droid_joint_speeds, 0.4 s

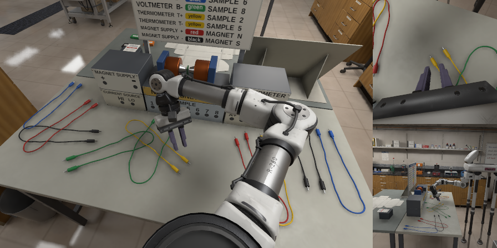R joints 31 89 -93 107 107 -111 -139, 601 115 68, -39 -31 -87, -62 79 -1, 22. Torso joints 606. Base. Head 12 49. Camera 247 16 595, 65 14 -75, 21 -98 0

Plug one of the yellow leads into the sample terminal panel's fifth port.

[-0.05, 0.00, -0.04, 0.19, -0.23, -0.11, -0.48, 0.80, 0.000, 0.000, 0.000, 0.000, 0.00, 0.00]
